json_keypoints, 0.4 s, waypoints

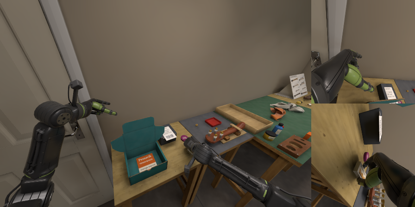R 585 -156 884, 44 -47 -77, 74 67 1, 19, tips 15 23 124, 16 68 125, 6 45 63, -10 42 56, -22 42 51. L 518 301 1181, 59 -60 -54, -71 -70 0, 71, tips 15 12 123, 16 -105 124, 6 -44 74, -10 -40 66, -22 -39 60. Base. Camera 114 14 1448, 87 13 -48, 15 -99 0
{"right": {"points": [533.0, -99.5, 975.6, 570.8, -169.3, 883.5, 599.6, -143.2, 883.8], "thumb": [14.8, 22.8, 123.8], "index": [15.9, 68.3, 125.1], "middle": [6.2, 45.1, 62.6], "ring": [-10.3, 41.7, 56.3], "little": [-21.8, 41.5, 51.2]}, "left": {"points": [447.3, 373.1, 1245.1, 485.8, 268.8, 1180.8, 551.0, 332.9, 1180.9], "thumb": [15.1, 12.0, 122.8], "index": [15.7, -105.2, 123.9], "middle": [6.4, -43.7, 74.0], "ring": [-9.9, -40.3, 66.2], "little": [-21.6, -38.7, 59.7]}, "base": [0.0, 0.0, 0.000]}

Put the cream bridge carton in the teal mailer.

{"right": {"points": [498.1, -46.5, 1020.0, 547.8, -99.8, 923.9, 562.0, -80.4, 923.5], "thumb": [16.3, 36.2, 120.9], "index": [17.1, 55.9, 121.5], "middle": [6.2, 45.1, 62.5], "ring": [-10.2, 43.2, 55.6], "little": [-21.2, 41.3, 51.2]}, "left": {"points": [446.4, 372.7, 1246.0, 484.8, 268.4, 1181.7, 550.2, 332.7, 1181.9], "thumb": [15.0, 12.2, 123.6], "index": [15.7, -105.4, 123.9], "middle": [6.4, -43.6, 73.4], "little": [-20.9, -39.6, 59.1]}, "base": [0.2, 0.2, 0.000]}
